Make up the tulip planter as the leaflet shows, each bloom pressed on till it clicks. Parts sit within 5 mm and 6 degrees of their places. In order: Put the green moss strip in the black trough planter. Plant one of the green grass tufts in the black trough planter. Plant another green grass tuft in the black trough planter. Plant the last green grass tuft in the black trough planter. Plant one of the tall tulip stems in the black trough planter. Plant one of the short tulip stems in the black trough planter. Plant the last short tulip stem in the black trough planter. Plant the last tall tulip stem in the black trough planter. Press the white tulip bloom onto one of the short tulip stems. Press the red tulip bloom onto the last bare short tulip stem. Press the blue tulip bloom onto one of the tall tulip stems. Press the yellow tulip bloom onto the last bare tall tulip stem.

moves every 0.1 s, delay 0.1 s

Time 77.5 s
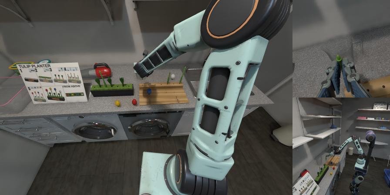C550 R487605410496552586600500505007e535513301

R447491498501498500500
R447491497502498500500
R447492497502498501500
R448492497502498501500
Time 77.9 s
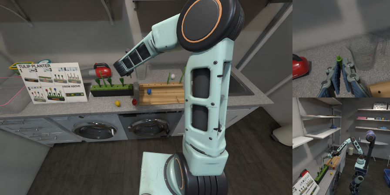C550 R464601409494550587600500507007e526518306

R447491497502498500500
R447492497502498500500
R447492497501497501500
R448492497501497501500
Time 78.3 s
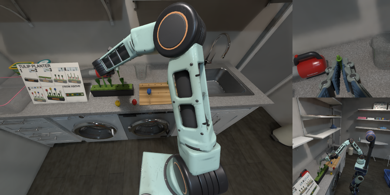C550 R440598408492548587600500509007e514524311

R447492497
R446493496501498500500
R447494494501498500500
R450494489500498500500
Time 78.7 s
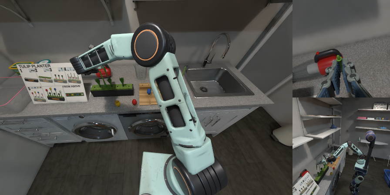C550 R417595407490548587599500512007e499534314

R453494484498498500500
R465496477496498500500
R477499473495499500500
R489509477496500500500
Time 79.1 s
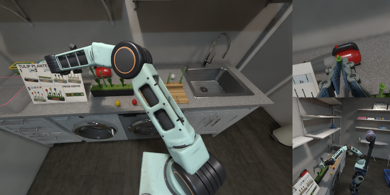C550 R399593399488552585599500514007e489539312

R495519483496500500500
R499522492
R501517498
R500510500
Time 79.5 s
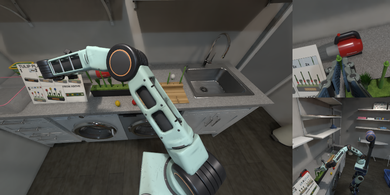C550 R397600393488556582599501514007e487540312

hold
R500500500499500499500
R501500500
R500500500500500500500
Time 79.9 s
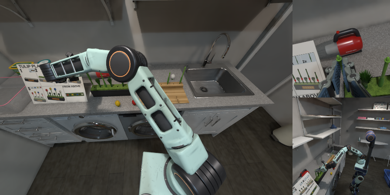C550 R397602393488556582599500514007e487541312

hold
R500501500
R501508500
R501515499
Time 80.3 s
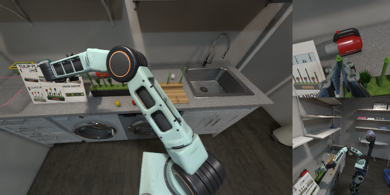C550 R397602393488556582599500514007e487541312

R501516499
R501512499
R500510500
R500510500
